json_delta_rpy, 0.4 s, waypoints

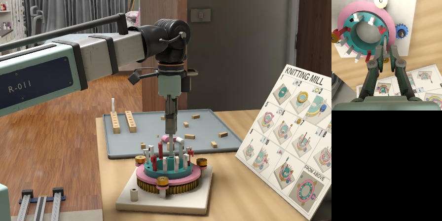R 615 -101 145, -1 0 -100, 84 54 -1, 12. Base. Camera -260 -863 479, 72 64 -24, 66 -75 -1

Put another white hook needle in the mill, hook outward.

{"arm": {"position": {"x": 0.1, "y": 0.6, "z": -11.2}, "grip": 0.00}, "base": {"forward": 0.0, "left": 0.1, "turn_left": 0.0}}
